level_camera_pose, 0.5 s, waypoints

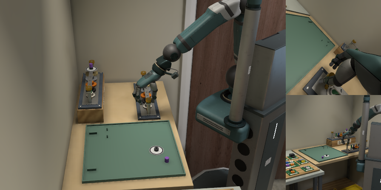R 13 753 1276, 0 100 0, -98 0 -20, 37, tips 17 17 125, 24 69 125, 7 69 125. Base. Camera 1641, 0 49 87, 100 0 0
R503688569500600500402500480037t500500500i500500500m500500500 B500500500

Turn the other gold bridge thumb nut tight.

R505688575500600500401500485029t498508500i500499500
